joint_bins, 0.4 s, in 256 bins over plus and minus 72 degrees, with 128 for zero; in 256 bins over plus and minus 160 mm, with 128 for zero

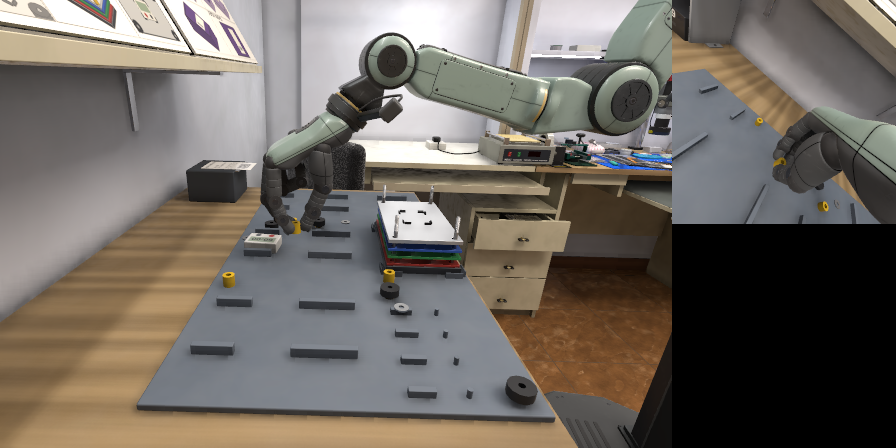R joints -14 22 81 1 -65 -2, 710 179 74, 2 1 -100, 96 26 2, 4, tips 20 44 148, 31 68 150, 8 66 150, -14 52 68. Torso joints 709. Base. Camera 569 716 281, 14 -92 -36, -99 -16 3

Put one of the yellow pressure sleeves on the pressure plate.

140 110 161 141 112 109 0 128 128 128 128 128 128 128 128 128 128 128 128 128 128 128 128
